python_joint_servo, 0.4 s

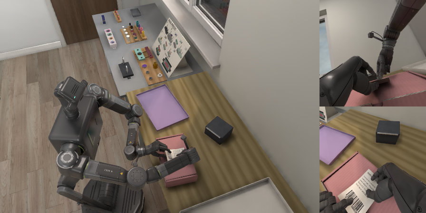R joints 79 9 -82 43 107 -73 2, 547 5 989, -59 19 -78, 69 62 -37, 17, tips 15 24 124, 15 68 126, 6 43 75, -10 40 66, -21 39 60. L joints 41 15 -87 105 -55 -96 104, 469 -8 1008, 87 -4 -48, -47 -30 -83, 11, tips 13 -27 124, 16 -63 125, 7 -44 70, -10 -41 63, -22 -40 56. Torso joints 375. Base. Camera 501 -747 2304, -6 65 -76, 100 7 -2
right.servo_j([1.380, 0.166, -1.426, 0.751, 1.874, -1.269, 0.038])
right.gripper.move(0.017)
right.move_thumb(0.015, 0.024, 0.124)
right.move_index(0.015, 0.068, 0.126)
right.move_middle(0.006, 0.043, 0.075)
right.move_ring(-0.010, 0.040, 0.066)
right.move_little(-0.021, 0.039, 0.060)
left.servo_j([0.723, 0.254, -1.519, 1.832, -0.955, -1.680, 1.808])
left.gripper.move(0.011)
left.move_thumb(0.013, -0.027, 0.124)
left.move_index(0.016, -0.063, 0.125)
left.move_middle(0.007, -0.044, 0.070)
left.move_ring(-0.010, -0.041, 0.063)
left.move_little(-0.022, -0.040, 0.056)
torso.move(0.375)
base.move(0.000, 0.000, 0.000)

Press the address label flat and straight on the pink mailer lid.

right.servo_j([1.377, 0.163, -1.430, 0.747, 1.872, -1.270, 0.037])
right.gripper.move(0.023)
right.move_index(0.012, 0.081, 0.127)
left.servo_j([0.733, 0.251, -1.536, 1.846, -0.950, -1.704, 1.804])
left.gripper.move(0.012)
left.move_thumb(0.017, -0.026, 0.125)
left.move_index(0.015, -0.063, 0.126)
left.move_middle(0.006, -0.044, 0.073)
left.move_ring(-0.010, -0.041, 0.065)
left.move_little(-0.022, -0.040, 0.058)
torso.move(0.374)
base.move(0.000, 0.000, 0.001)
